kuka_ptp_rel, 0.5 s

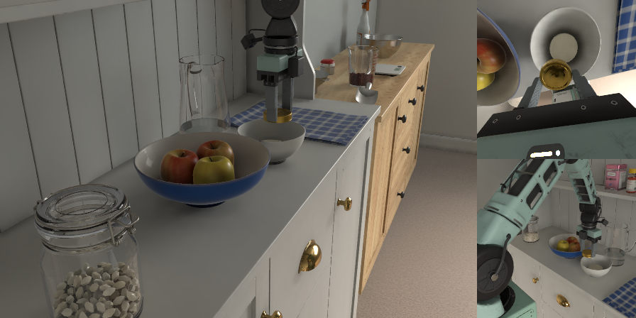R joints -8 45 8 95 -8 41 24, 749 8 124, -1 0 -100, -6 -100 0, 60. Torso joints 797. Camera 383 913 434, 42 -82 -39, -89 -45 -2

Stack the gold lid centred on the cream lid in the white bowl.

PTP_REL {A1 2.26, A2 3.80, A3 -0.34, A4 -3.46, A5 -0.23, A6 -0.36, A7 -2.64}
GRIP(55.8)
